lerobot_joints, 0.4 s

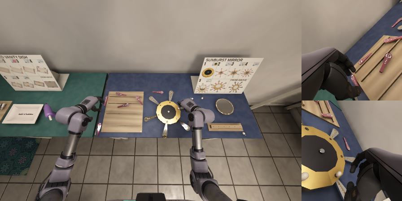R joints -2 4 113 21 -68 -39, 488 -245 63, 24 -9 -97, 78 60 14, 11, tips 15 28 108, 22 64 109, 5 44 74, -11 40 66, -27 37 59. L joints -6 33 121 33 -64 2, 471 351 134, 14 -3 -99, -96 26 -14, 34, tips 15 -22 125, 23 -72 125, 5 -71 125, -11 -40 66, -27 -38 59. Torso joints 634. Base. Head 0 66. Camera 220 0 786, 41 0 -91, 0 -100 0
{"right_j1.pos": -1.6, "right_j2.pos": 4.3, "right_j3.pos": 112.8, "right_j4.pos": 21.4, "right_j5.pos": -67.7, "right_j6.pos": -39.5, "right_grip.pos": 11, "right_thumb_x.pos": 15.4, "right_thumb_y.pos": 28.4, "right_thumb_z.pos": 108.3, "right_index_x.pos": 22.5, "right_index_y.pos": 64.2, "right_index_z.pos": 109.4, "right_middle_x.pos": 5.0, "right_middle_y.pos": 43.9, "right_middle_z.pos": 73.7, "right_ring_x.pos": -11.3, "right_ring_y.pos": 40.3, "right_ring_z.pos": 65.6, "right_little_x.pos": -27.0, "right_little_y.pos": 37.4, "right_little_z.pos": 59.4, "left_j1.pos": -6.1, "left_j2.pos": 33.3, "left_j3.pos": 121.0, "left_j4.pos": 33.4, "left_j5.pos": -64.5, "left_j6.pos": 2.4, "left_grip.pos": 36, "left_thumb_x.pos": 15.0, "left_thumb_y.pos": -22.2, "left_thumb_z.pos": 124.6, "left_index_x.pos": 22.7, "left_index_y.pos": -71.8, "left_index_z.pos": 125.5, "left_middle_x.pos": 5.0, "left_middle_y.pos": -71.5, "left_middle_z.pos": 125.2, "left_ring_x.pos": -11.3, "left_ring_y.pos": -39.7, "left_ring_z.pos": 65.8, "left_little_x.pos": -27.1, "left_little_y.pos": -37.7, "left_little_z.pos": 59.0, "t1.pos": 634.3, "forward.pos": 0.0, "left.pos": 0.0, "turn_left.pos": 0.0, "pan.pos": 0.1, "tilt.pos": 65.9}

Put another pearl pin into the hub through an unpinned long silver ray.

{"right_j1.pos": 10.9, "right_j2.pos": 15.3, "right_j3.pos": 95.9, "right_j4.pos": 28.8, "right_j5.pos": -70.7, "right_j6.pos": -6.1, "right_grip.pos": 11, "right_thumb_x.pos": 15.9, "right_thumb_y.pos": 28.9, "right_thumb_z.pos": 107.9, "right_index_x.pos": 22.6, "right_index_y.pos": 63.5, "right_index_z.pos": 109.0, "right_middle_x.pos": 5.0, "right_middle_y.pos": 43.9, "right_middle_z.pos": 73.8, "right_ring_x.pos": -11.5, "right_ring_y.pos": 40.5, "right_ring_z.pos": 65.6, "right_little_x.pos": -27.2, "right_little_y.pos": 37.3, "right_little_z.pos": 59.5, "left_j1.pos": -6.0, "left_j2.pos": 33.3, "left_j3.pos": 120.9, "left_j4.pos": 33.5, "left_j5.pos": -64.6, "left_j6.pos": 2.4, "left_grip.pos": 36, "left_thumb_x.pos": 15.1, "left_thumb_y.pos": -21.7, "left_thumb_z.pos": 124.7, "left_index_x.pos": 23.1, "left_index_y.pos": -71.8, "left_index_z.pos": 125.5, "left_middle_x.pos": 5.0, "left_middle_y.pos": -71.5, "left_middle_z.pos": 125.1, "left_ring_x.pos": -11.4, "left_ring_y.pos": -39.7, "left_ring_z.pos": 65.8, "left_little_x.pos": -27.4, "left_little_y.pos": -38.0, "left_little_z.pos": 58.4, "t1.pos": 634.3, "forward.pos": 0.0, "left.pos": 0.0, "turn_left.pos": 0.0, "pan.pos": 0.0, "tilt.pos": 65.9}
